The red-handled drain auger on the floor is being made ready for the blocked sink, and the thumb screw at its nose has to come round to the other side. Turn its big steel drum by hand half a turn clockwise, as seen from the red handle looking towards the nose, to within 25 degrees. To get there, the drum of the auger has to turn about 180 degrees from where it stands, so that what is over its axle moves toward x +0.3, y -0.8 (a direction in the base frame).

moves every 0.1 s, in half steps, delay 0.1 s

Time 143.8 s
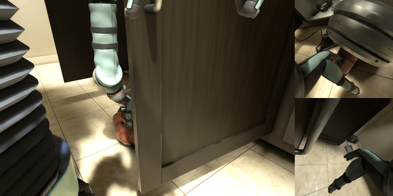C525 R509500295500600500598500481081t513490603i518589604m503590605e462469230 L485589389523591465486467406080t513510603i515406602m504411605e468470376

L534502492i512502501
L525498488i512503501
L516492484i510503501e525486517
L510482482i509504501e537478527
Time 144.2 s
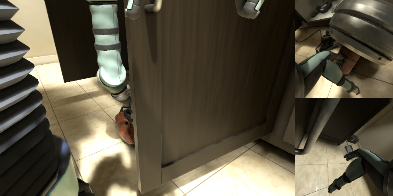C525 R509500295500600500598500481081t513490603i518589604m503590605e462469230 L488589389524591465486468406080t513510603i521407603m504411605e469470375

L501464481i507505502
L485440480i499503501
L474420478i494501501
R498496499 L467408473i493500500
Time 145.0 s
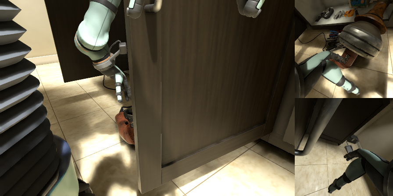C525 R509500295500600500598500481081t513490603i518589604m503590605e463469230 L477557379524589460483463408080t513510603i518411604m504410605e488447396

L474444485
L486472493
hold
R497498498
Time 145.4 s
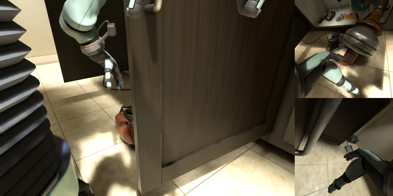C525 R509500295500600500598500481081t513490603i518589604m503590605e463469230 L474550376523589460483463409080t513510603i518411604m504410605e488443399

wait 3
L497496501
hold
L497498501
hold
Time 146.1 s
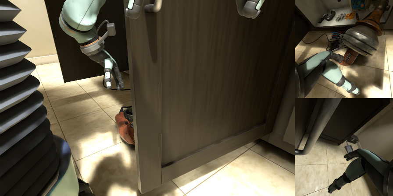C525 R509500295500600500598500481081t513490603i518589604m503590605e462469229 L474550377523589460483463409080t513510603i518411604m504410605e487443399

hold
hold
hold
hold
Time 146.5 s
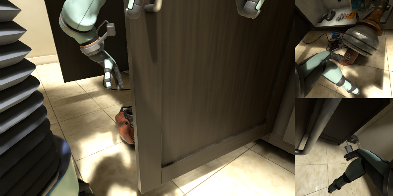C525 R509500295500600500598500481081t513490603i518589604m503590605e462469229 L474550377523589460483463409080t513510603i518411604m504410605e487443399

hold
hold
hold
hold
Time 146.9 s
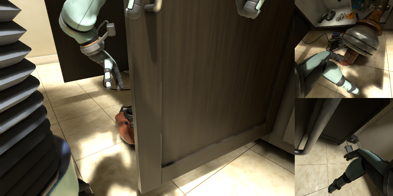C525 R509500295500600500598500481081t513490603i518589604m503590605e462469229 L474550377523589460483463409080t513510603i518411604m504410605e487443399

done
